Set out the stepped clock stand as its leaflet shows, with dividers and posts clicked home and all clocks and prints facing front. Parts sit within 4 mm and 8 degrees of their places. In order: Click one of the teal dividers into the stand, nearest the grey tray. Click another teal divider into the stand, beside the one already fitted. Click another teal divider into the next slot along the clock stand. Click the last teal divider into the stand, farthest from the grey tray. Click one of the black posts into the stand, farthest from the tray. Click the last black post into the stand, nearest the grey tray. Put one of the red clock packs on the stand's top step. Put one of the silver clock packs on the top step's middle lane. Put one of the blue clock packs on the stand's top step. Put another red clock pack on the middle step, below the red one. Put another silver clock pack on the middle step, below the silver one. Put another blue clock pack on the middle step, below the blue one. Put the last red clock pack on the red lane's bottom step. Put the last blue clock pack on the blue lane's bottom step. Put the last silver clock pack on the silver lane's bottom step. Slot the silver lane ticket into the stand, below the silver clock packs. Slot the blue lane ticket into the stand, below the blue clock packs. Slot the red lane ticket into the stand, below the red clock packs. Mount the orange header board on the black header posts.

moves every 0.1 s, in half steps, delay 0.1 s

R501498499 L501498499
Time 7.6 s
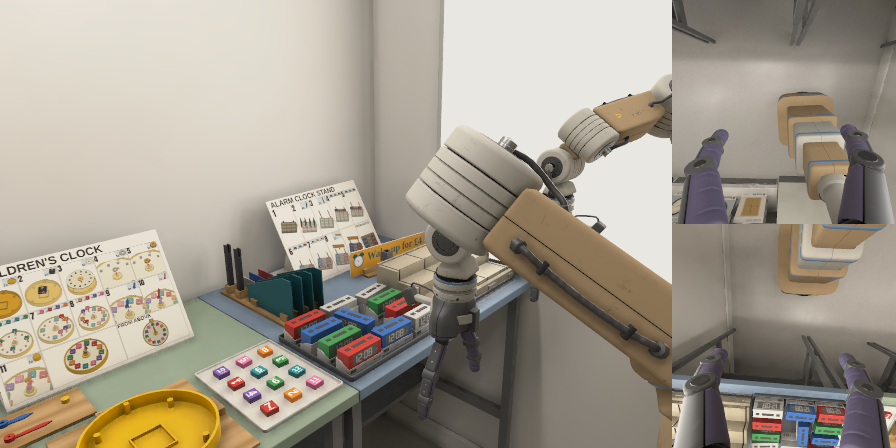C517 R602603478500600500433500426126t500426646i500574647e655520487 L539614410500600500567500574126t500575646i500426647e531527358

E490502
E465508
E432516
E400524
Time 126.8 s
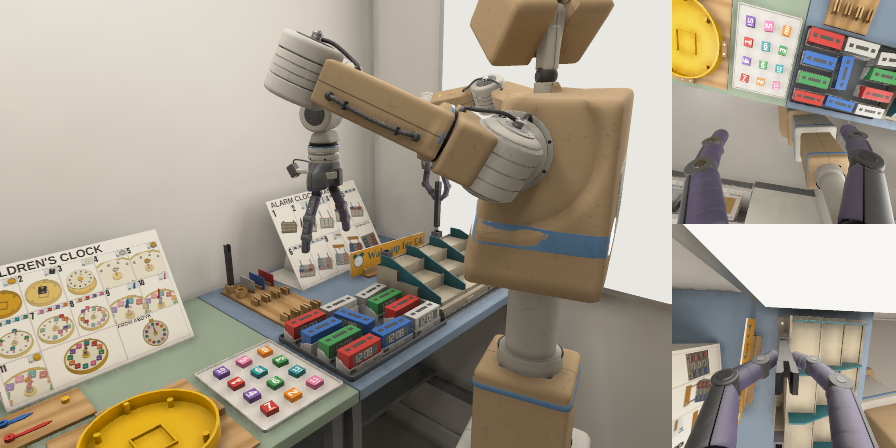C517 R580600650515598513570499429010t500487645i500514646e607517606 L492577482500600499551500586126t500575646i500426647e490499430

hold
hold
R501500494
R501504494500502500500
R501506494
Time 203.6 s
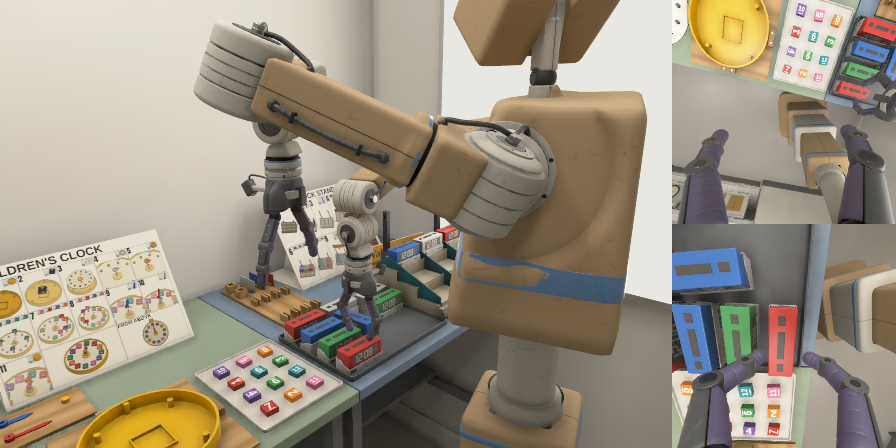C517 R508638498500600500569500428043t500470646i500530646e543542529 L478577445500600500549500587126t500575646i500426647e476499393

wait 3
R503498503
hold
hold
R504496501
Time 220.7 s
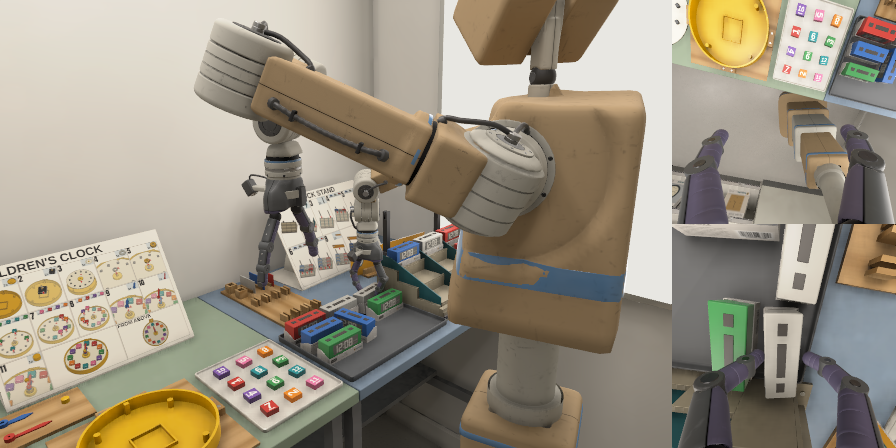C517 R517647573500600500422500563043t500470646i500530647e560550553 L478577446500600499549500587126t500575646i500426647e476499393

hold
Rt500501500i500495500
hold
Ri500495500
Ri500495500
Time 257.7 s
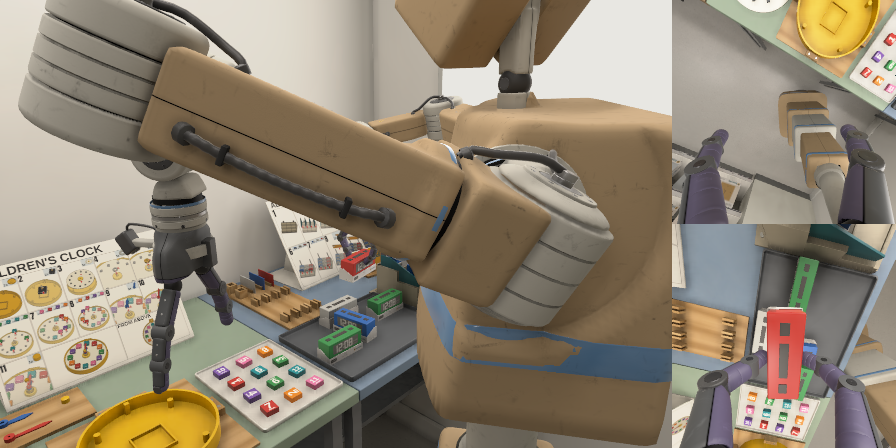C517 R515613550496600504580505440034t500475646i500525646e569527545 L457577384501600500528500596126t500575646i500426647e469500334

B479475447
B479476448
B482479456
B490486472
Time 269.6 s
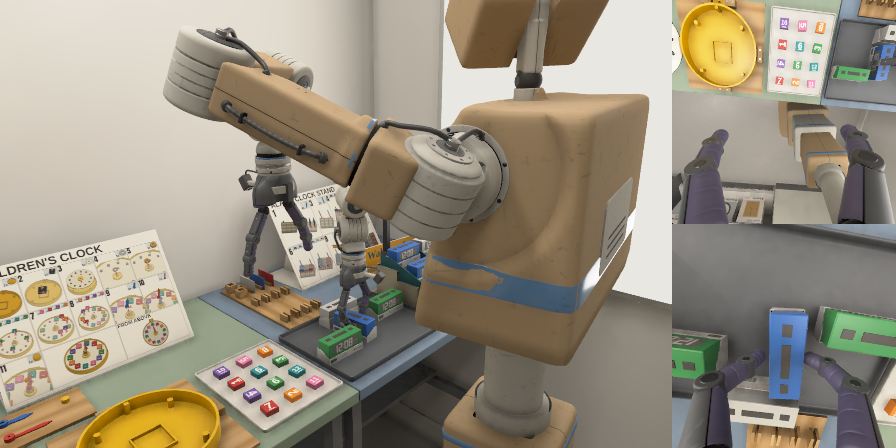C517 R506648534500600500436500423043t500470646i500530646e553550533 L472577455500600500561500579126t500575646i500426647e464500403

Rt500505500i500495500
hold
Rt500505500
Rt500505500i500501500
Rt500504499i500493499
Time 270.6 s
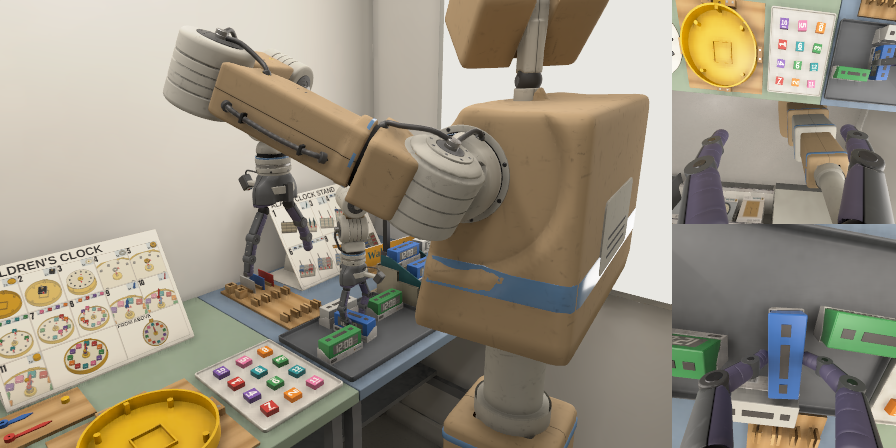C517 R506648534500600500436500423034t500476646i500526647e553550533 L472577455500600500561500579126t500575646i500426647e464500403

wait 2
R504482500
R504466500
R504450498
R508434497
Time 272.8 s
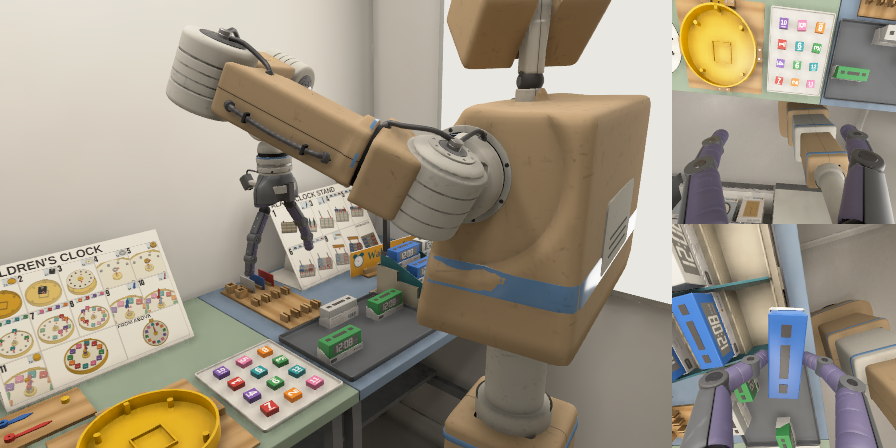C517 R570624557494600507553509416034t500476646i500526646e617530566 L473577455500600499561500579126t500575646i500426647e464500403

R501492559504470502500
R499494540504478502500
R500494520
R502496504502496500500
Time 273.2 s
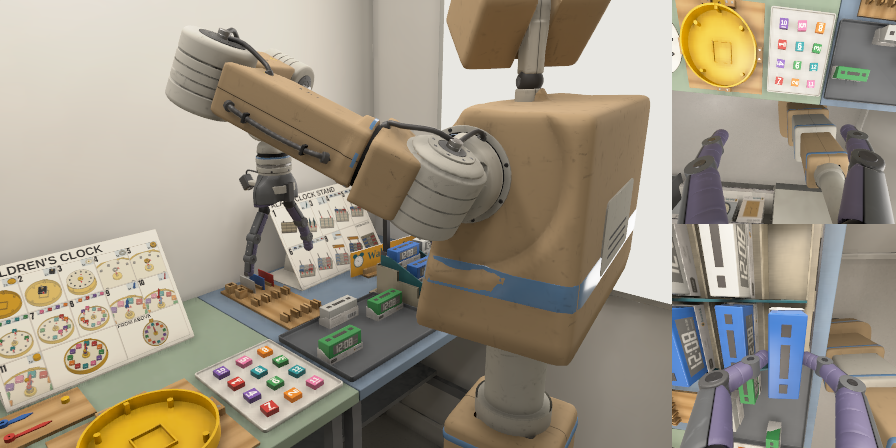C517 R570624570492599507569511428034t500476646i500526646e623530565 L473577455500600499561500579126t500575646i500426647e464500403

R500496498
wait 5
R500496496
R499496494
R497496494
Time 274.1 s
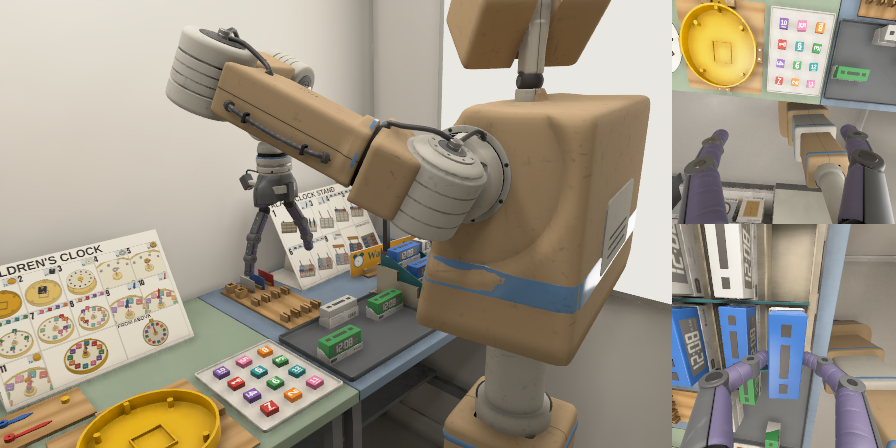C517 R570624570492599507569511429034t500476646i500526646e623530565 L473577455500600499561500579126t500575646i500426647e464500403

hold
hold
hold
R500514498500500498500
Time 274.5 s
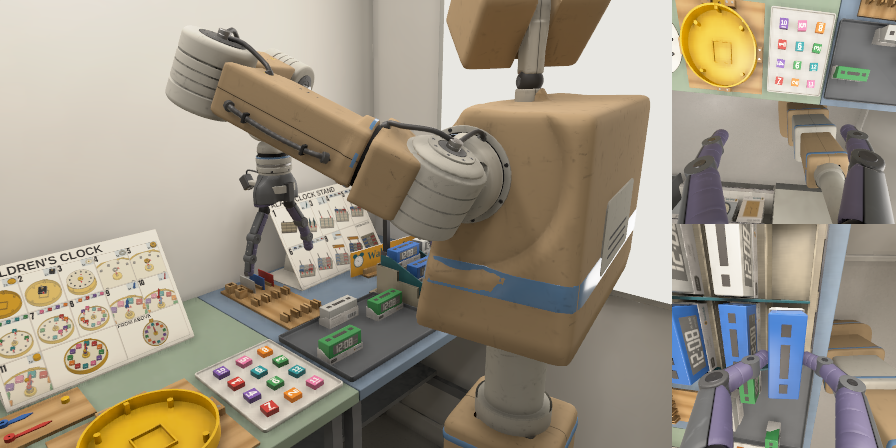C517 R569624570492599507569511429034t500476646i500526646e623529566 L473577455500600499561500579126t500575646i500426647e464500403

R498534500
R498546500500500498500
R500548498
R502536496
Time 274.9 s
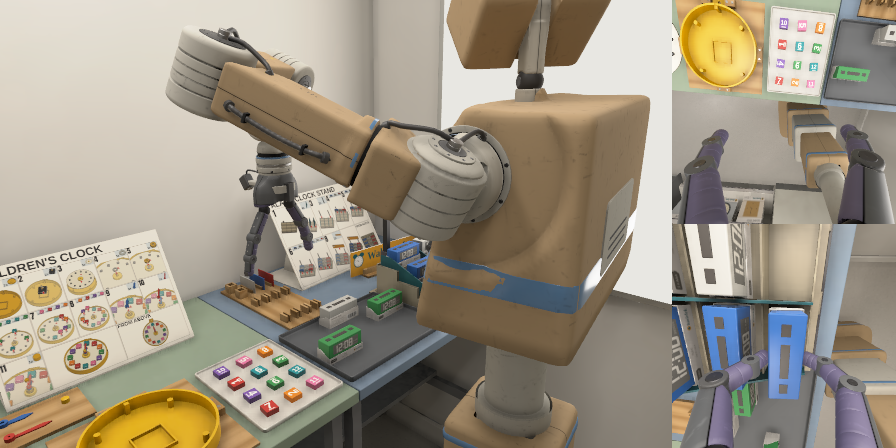C517 R569633570494600507570510429034t500476646i500526646e619534566 L472577455500600499561500579126t500575646i500426647e464500403

R502524496
R500514496
R500510496
R500506498
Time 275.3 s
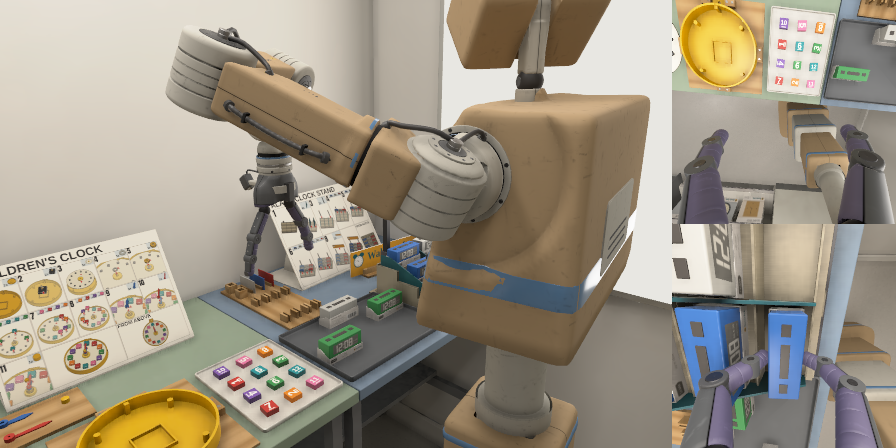C517 R569638570493600507570510429034t500476646i500526646e618536566 L473577455500600500561500579126t500575646i500426647e464500403

R500500498
hold
hold
Rt500509498i500485496
Rt500503499i500495499
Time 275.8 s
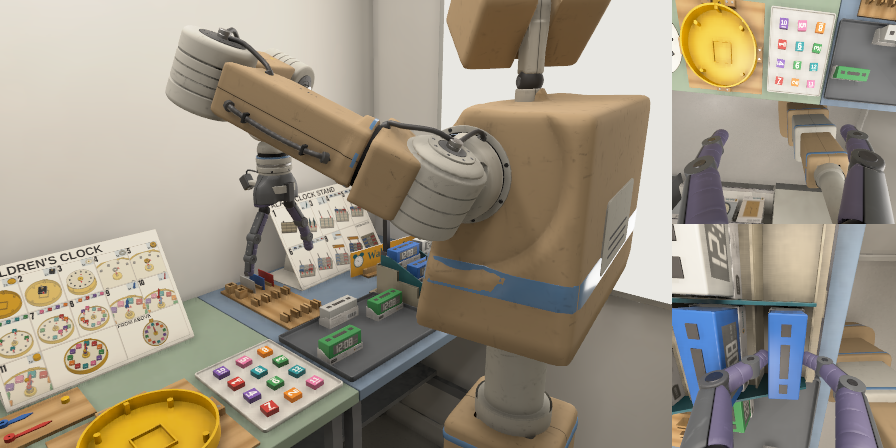C517 R569639570493600507570510429034t500476646i500526646e618536566 L473577455500600499561500579126t500575646i500426647e464500403

Rt500499500i500501500
Rt500497500i500503500
Rt500497500i500504500
hold
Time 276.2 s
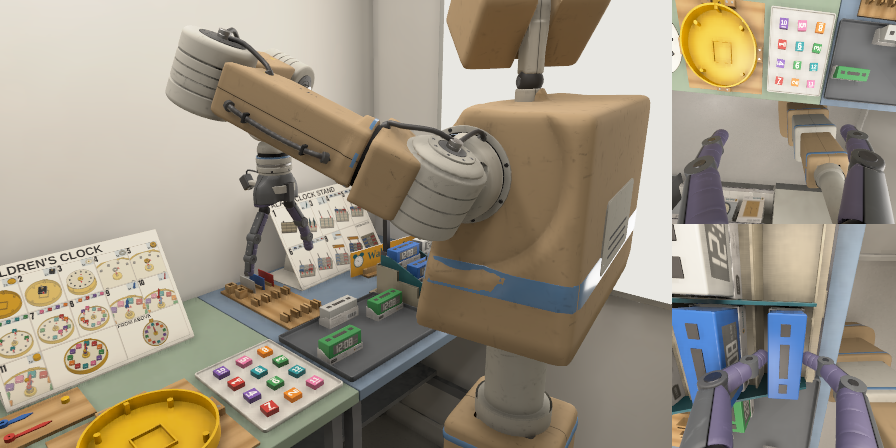C517 R569639570493600507570510429038t500474646i500528647e618536566 L473577455500600499561500579126t500575646i500426647e464500403

Rt500498500i500501500
hold
hold
Rt500499500
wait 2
R500480496t500499500
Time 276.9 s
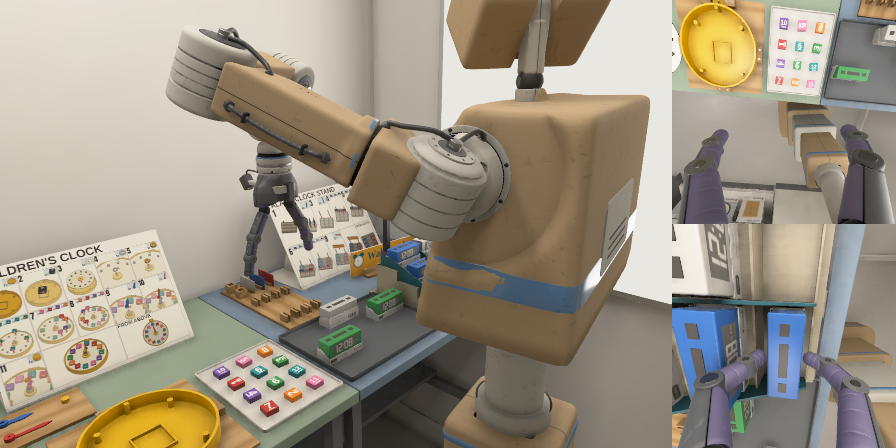C517 R569639570493599507570510429043t500470646i500530647e618536566 L473577455500600499561500579126t500575646i500426647e464500403

R500462496
R502446498t500499500i500501500
R504440498500504500500
R512452497498522498500
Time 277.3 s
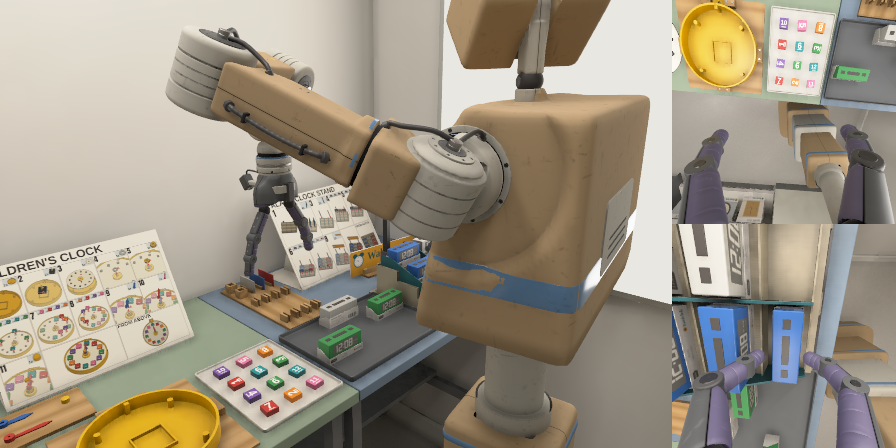C517 R570629570493599508569511428045t500469646i500530647e621532566 L473577455500600499561500579126t500575646i500426647e464500403

R517470496498542498500
R519486496498552498500
R519492496498556500500
R521494494498556500500
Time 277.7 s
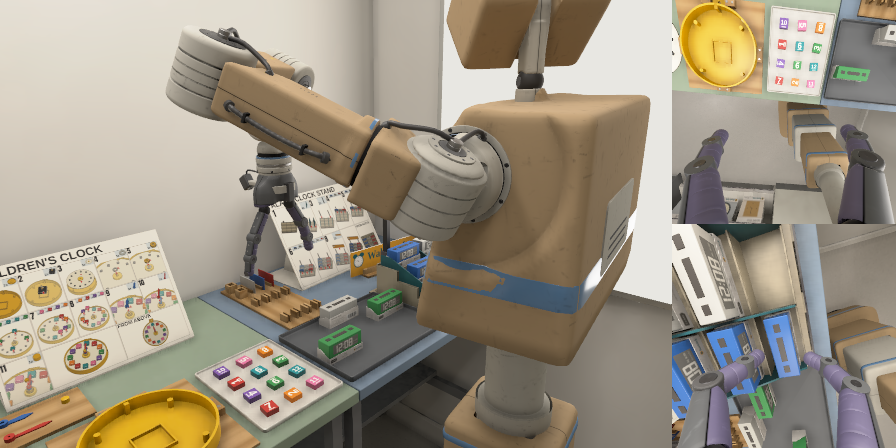C517 R573625570496600508544509411045t500469646i500531647e623531566 L473577455500600499561500579126t500575646i500426647e464500403

R523496495498556498500e500496502
R519498494498550498500
R515498496500544500500
R513498495500532500500
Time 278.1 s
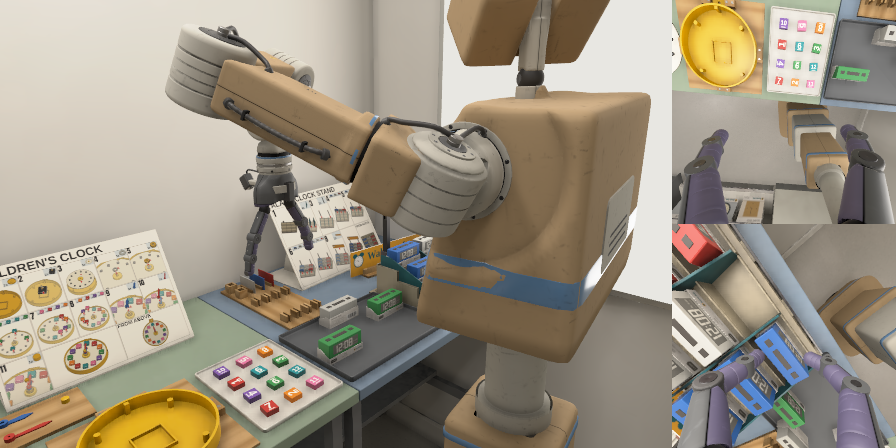C517 R577625569500600507506507400045t500469646i500531647e624531565 L473577455500600500561500579126t500575646i500426647e463499404

R509496495500522500500
R504496496
R502496498500504500500
hold
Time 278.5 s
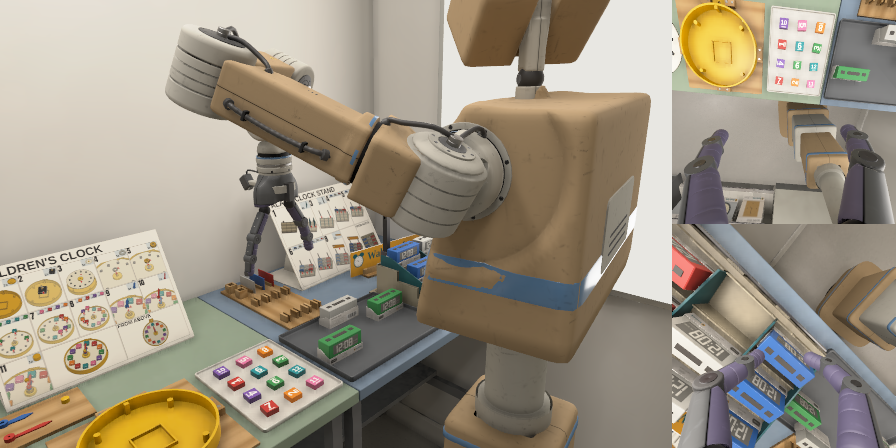C517 R579625569501600507492507401045t500469646i500531647e626531565 L473577455500600499561500579126t500575646i500426647e463499404

R500496496
B500501501
B500508509
B499522523
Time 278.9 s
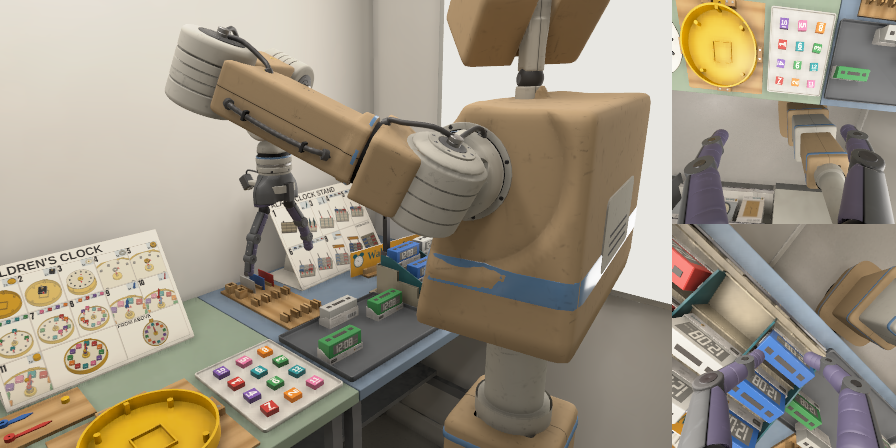C517 R578625569501600507492507401045t500469646i500531647e625531565 L472577455500600499561501580126t500575646i500426647e463499403

B497537538
B496548551
B496554557
B496556558
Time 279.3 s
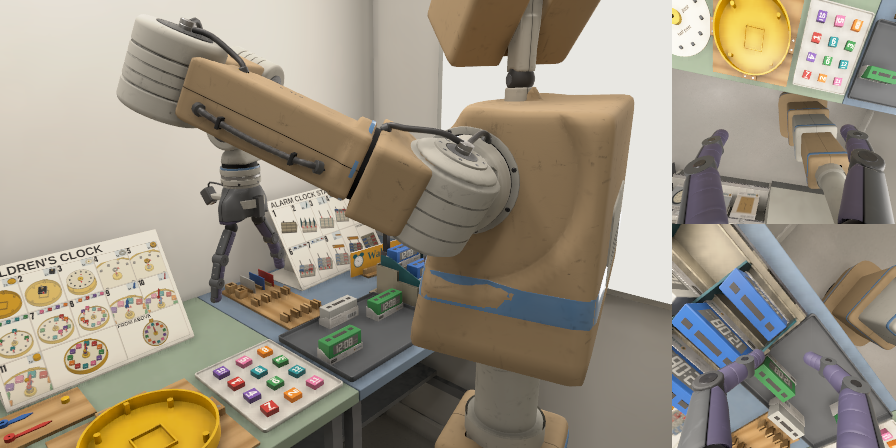C517 R547625550500600508507508401045t500469646i500531647e594531554 L459577421500600500548500588126t500575646i500426647e458500368

B496550552
B497540543
B498527529
hold
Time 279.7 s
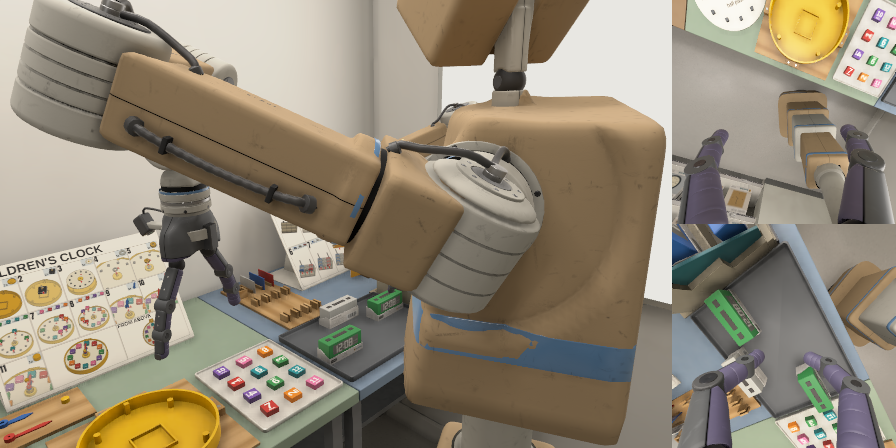C517 R524624531499600508519508402045t500469646i500531647e570531541 L453577392500600500537500593126t500575646i500426647e459499341

hold
hold
hold
hold
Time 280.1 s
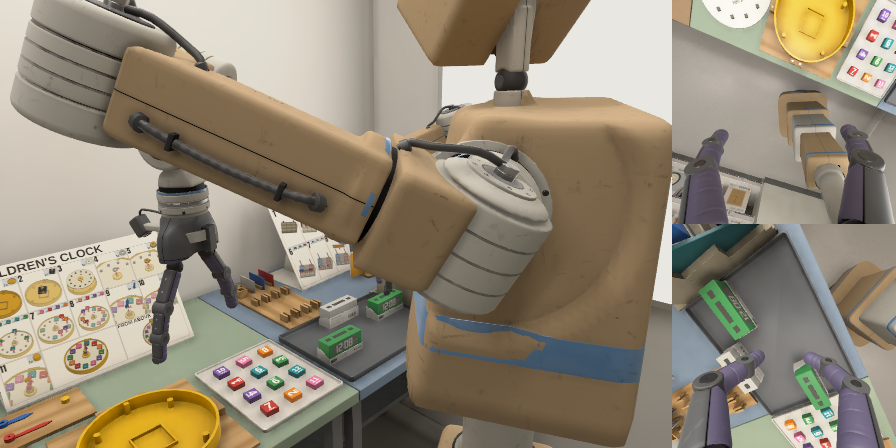C517 R524625532499600507519507402045t500469646i500531647e570531541 L453577394500600499537501593126t500575646i500426647e459499341

hold
hold
hold
hold
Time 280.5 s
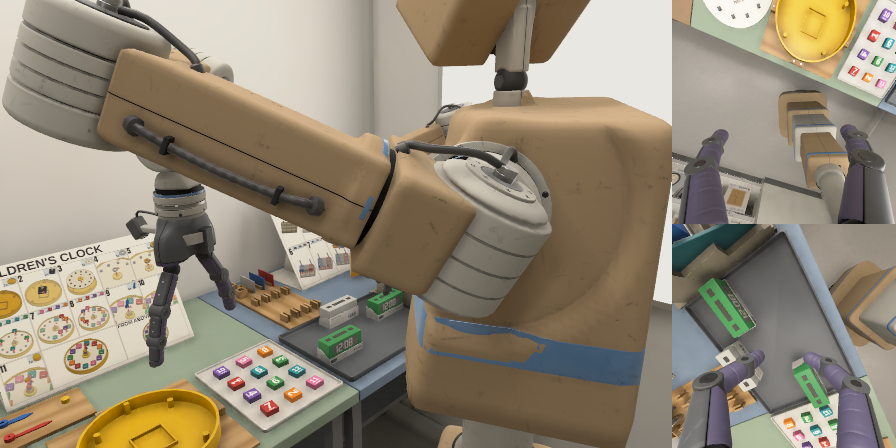C517 R524625531499600507519507402045t500469646i500531647e570531541 L453577393500600500537500593126t500575646i500426647e459499341

hold
R496498500500514500500
R492502503500532500500
R488506508500548500500
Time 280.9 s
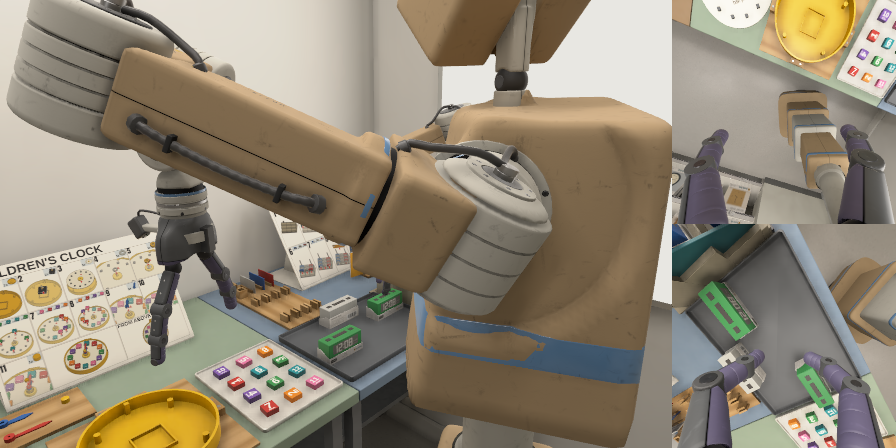C517 R523625532499600507508507401045t500469646i500531647e568532541 L453577393500600500537500593126t500575646i500426647e459499341

R486508514497558501500
R483508515497562501500
R483508515499564502500
R483506515499564502500
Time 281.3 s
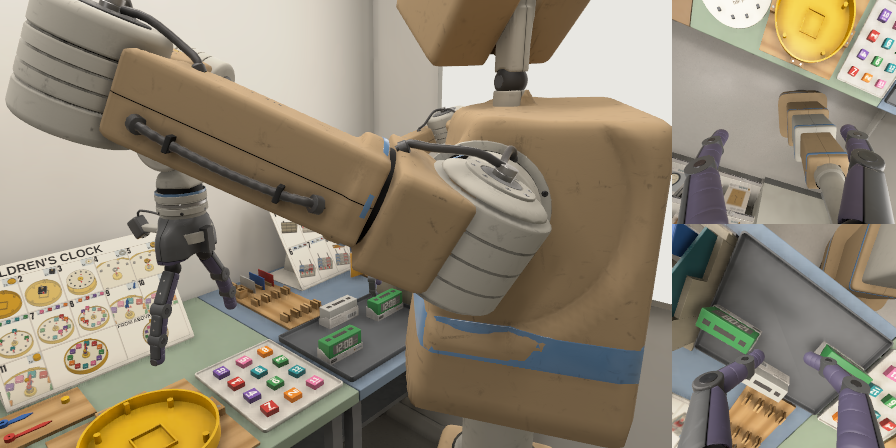C517 R519628536502600505463505407045t500469646i500531647e564533540 L453577393500600499537500593126t500575646i500426647e459499341

R481506514499564502500
R479508513500564500500
R479508513499564502500e466506494
R479508515501564503500
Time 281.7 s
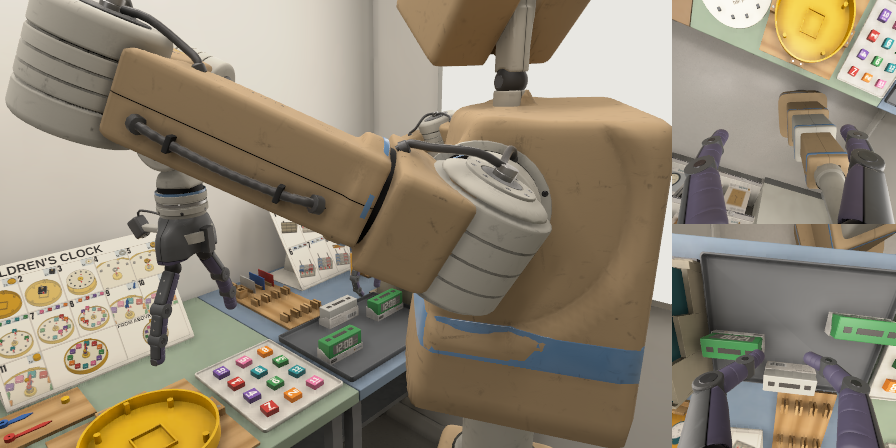C517 R514631540504600503424504435045t500469646i500531647e559535539 L453577393500600500537500593126t500575646i500426647e459499341

R477506514501562503500
R478508512499562502500
R477508514499562502500
R474508515501564503500
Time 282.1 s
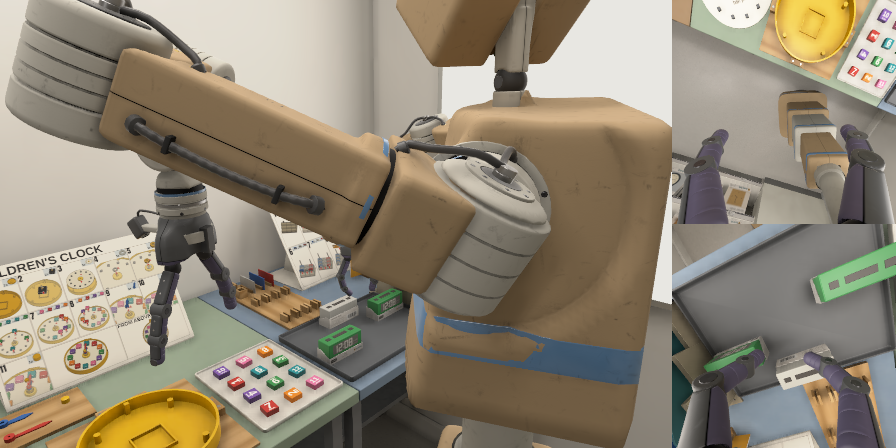C517 R509633543503600500402503478045t500469646i500531647e554538537 L453577393500600500537500593126t500575646i500426647e459499341

R476508516501564503500
R476506516501562503500
R475506518503564503500
R475508518503562503500
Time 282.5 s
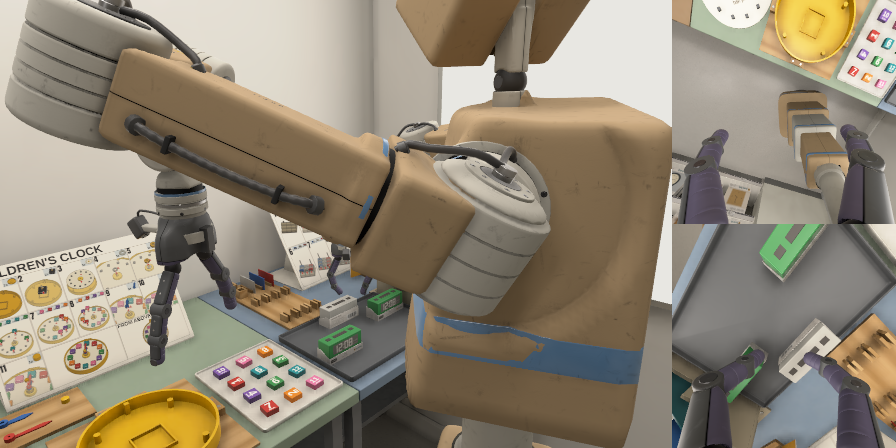C517 R503635548502600500403502526045t500469646i500531647e548541535 L453577393500600500537500593126t500575646i500426647e459499341

R475508518501562503500
R479506515502556501500
R479504513504548502500
R485502509504534502500
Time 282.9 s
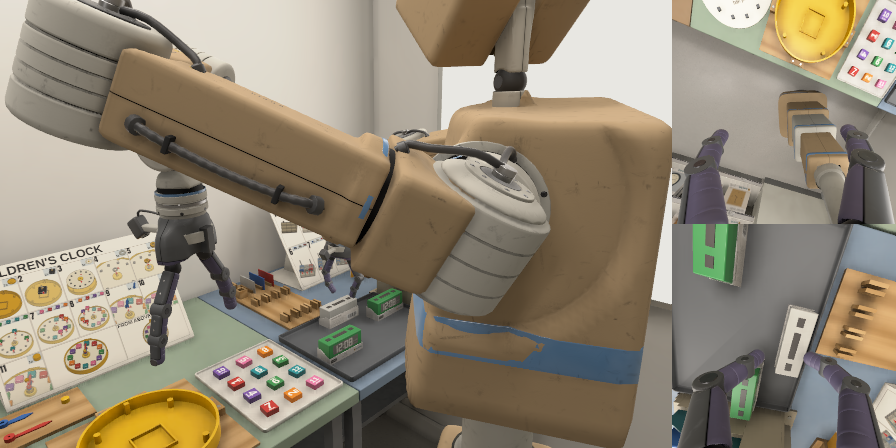C517 R497638552501600500423501564045t500469646i500531647e541545530 L453577393500600499537500593126t500575646i500426647e459499340

R491500505502524501500
R497498501502512501500
R501496498502504501500
hold
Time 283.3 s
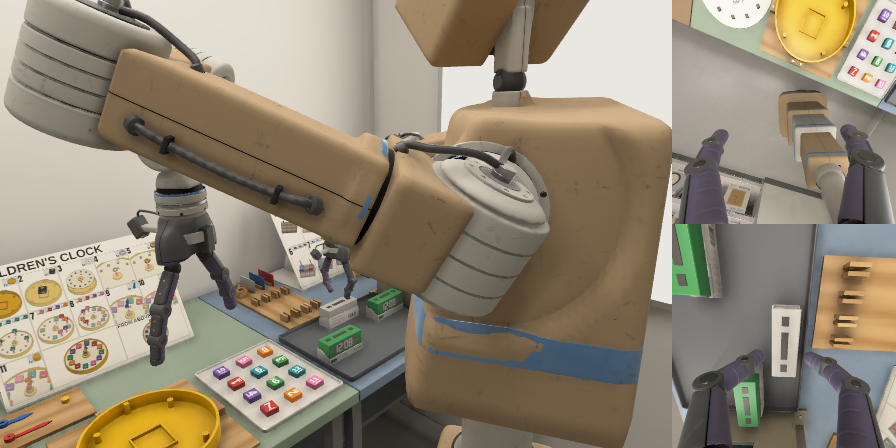C517 R496638553501600500431500572045t500469646i500531647e538546529 L453577393500600500537500593126t500575646i500426647e459499341

R504496495
hold
hold
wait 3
R505494493
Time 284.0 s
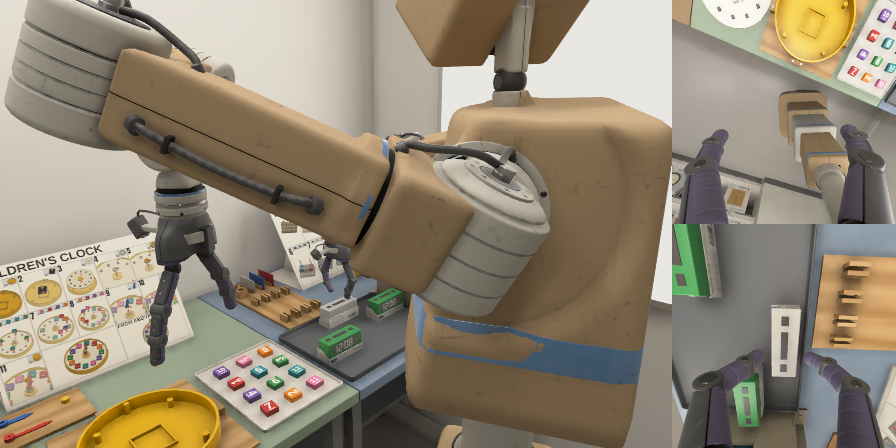C517 R496638553501600501431500572045t500469646i500531647e539546529 L453577393500600499537500593126t500575646i500426647e459499341

hold
R502496494
hold
hold
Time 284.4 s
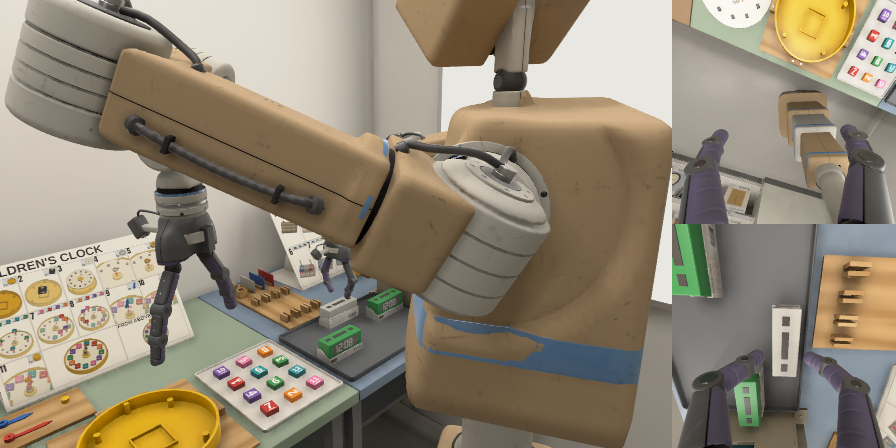C517 R496638553501600501431500572045t500469646i500531647e539546529 L453577393500600499537500593126t500575646i500426647e459499341

R502508496499500502500
R499522497
R499524497
R502518496
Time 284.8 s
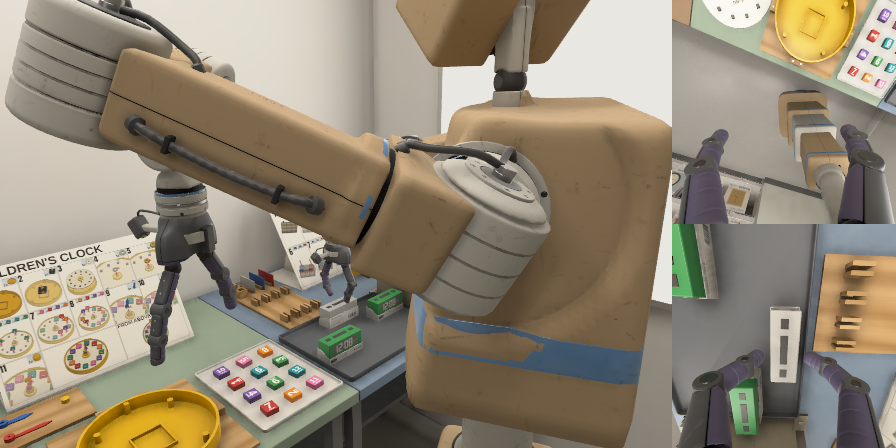C517 R496642553500600500431500572045t500469646i500531647e538548528 L453577393500600500537500593126t500575646i500426647e459499341

R502514496
R504516495
R504516495
R504514495
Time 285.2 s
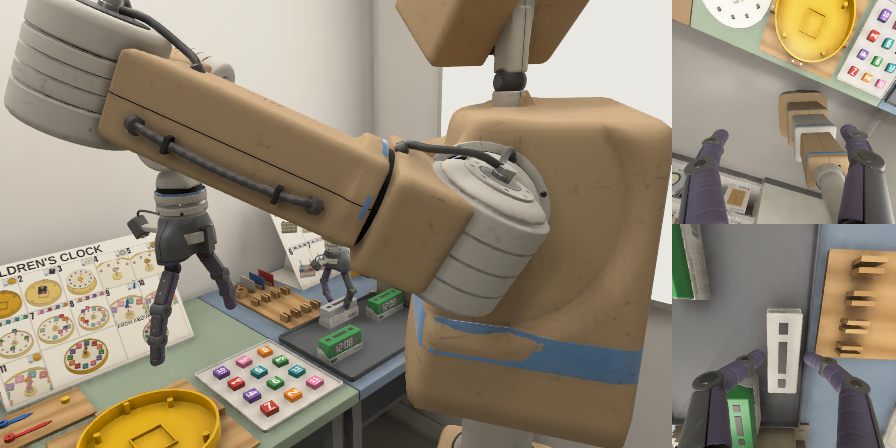C517 R495647553500600500431500572045t500469646i500531647e534552524 L453577393500600500537500593126t500575646i500426647e459499341

hold
R504498495
hold
hold
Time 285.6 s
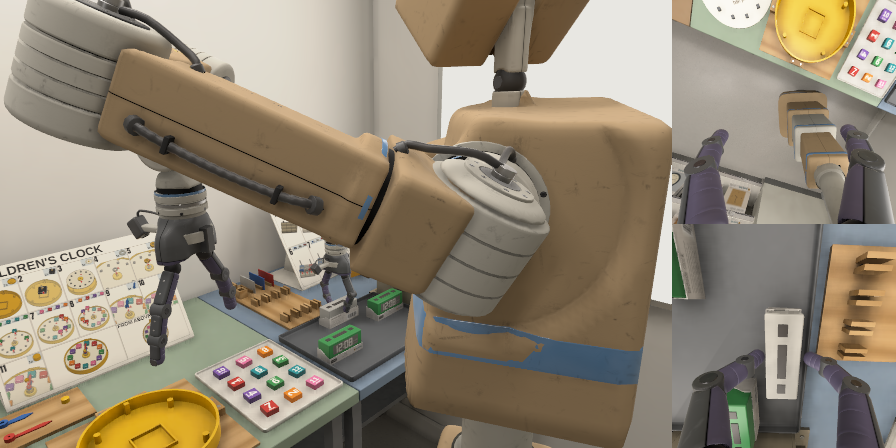C517 R495648553500600500431500572045t500469646i500531647e533552523 L453577393500600500537500593126t500575646i500426647e459499341

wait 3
R505496493
hold
R505494493
hold
hold
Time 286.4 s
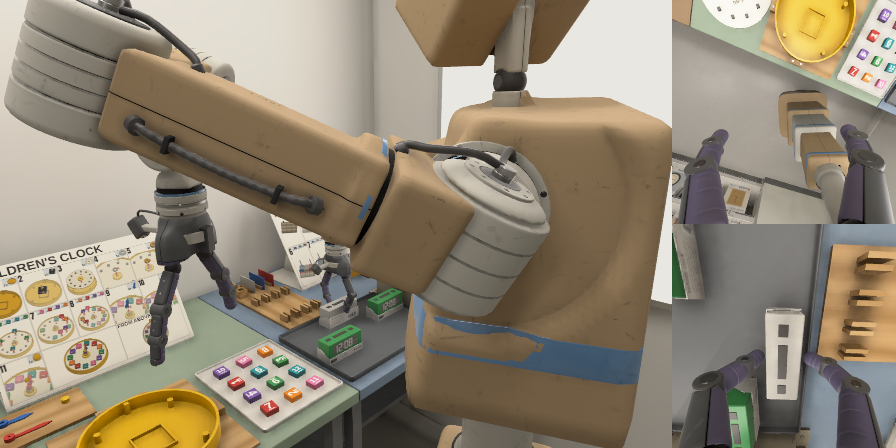C517 R495648553500600500431500572045t500469646i500531647e534552524 L453577393500600499537500593126t500575646i500426647e459499341

Rt500505500i500495500
hold
Rt500505500i500495500
Rt500500499i500495500
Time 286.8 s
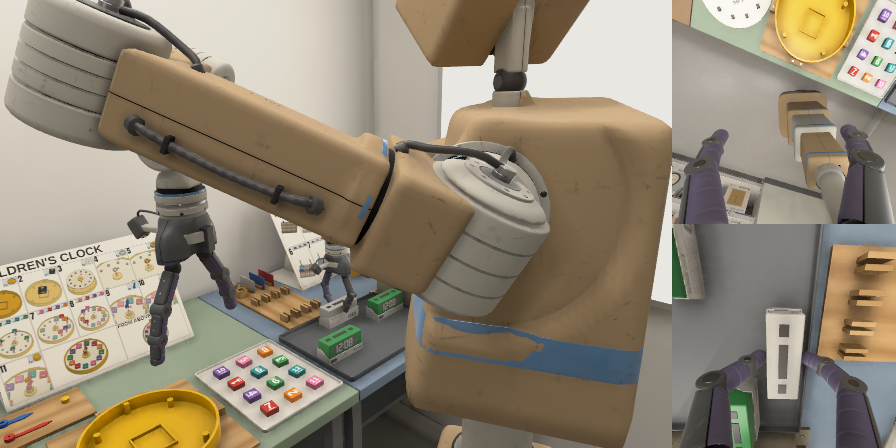C517 R495648553500600500431500572037t500473646i500527647e534552524 L453577393500600500537500593126t500575646i500426647e459499341

Rt500499500i500499500
Rt500506498i500494498
Rt500512497i500488496
Rt500515496i500483494
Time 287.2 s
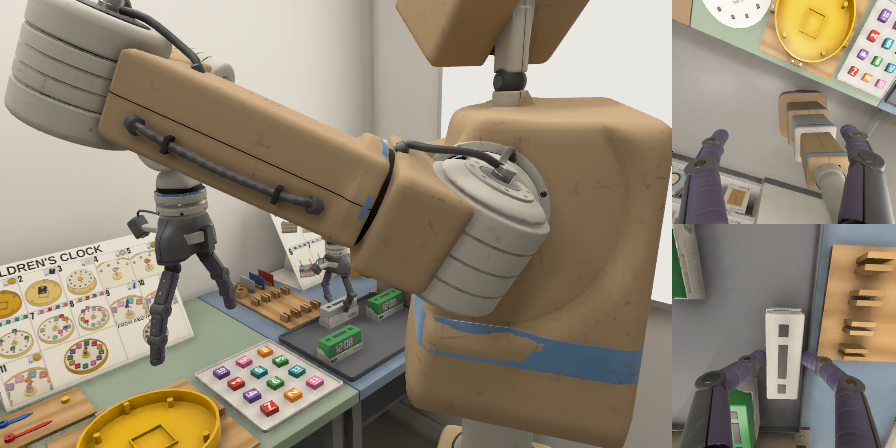C517 R495648553500600500431500572036t500473646i500525646e534552524 L453577393500600499537500593126t500575646i500426647e459499341

hold
Ri500482495
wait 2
R504482495
R504466495
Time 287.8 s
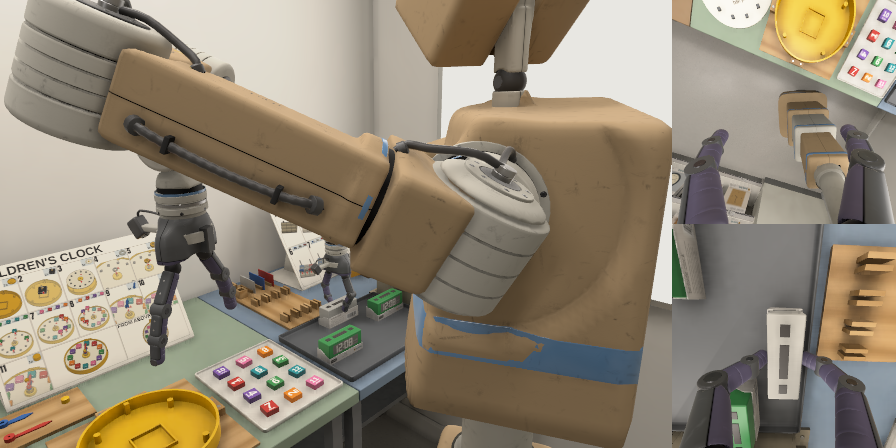C517 R495647553500600500431500572034t500475646i500525646e534552524 L453577393500600499537500593126t500575646i500426647e459499341

R505448493
R506432492500498500500e518456525
R511418489500492500500e524446530
R515418485498484499500e525444523
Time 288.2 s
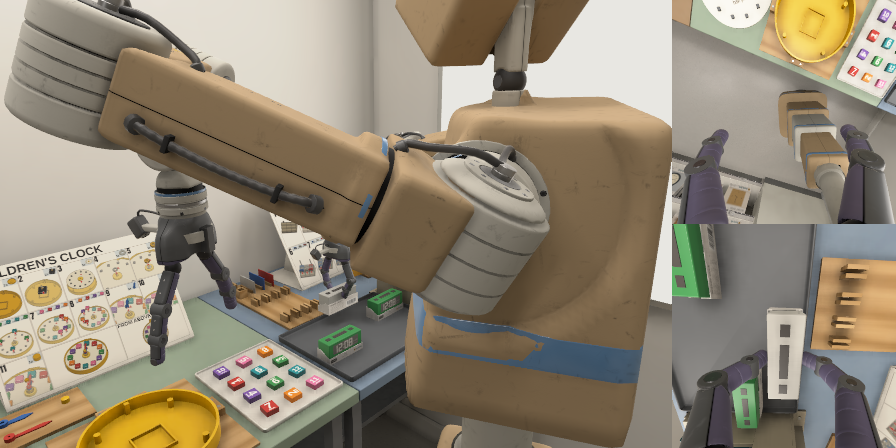C517 R496634553499600501429499570034t500475646i500525646e541542531 L453577393500600499537500593126t500575646i500426647e459499340

R519438480499464497500e517448516
R522464479499444497500e513462510
R525482476497436497500
R526488474499436497500
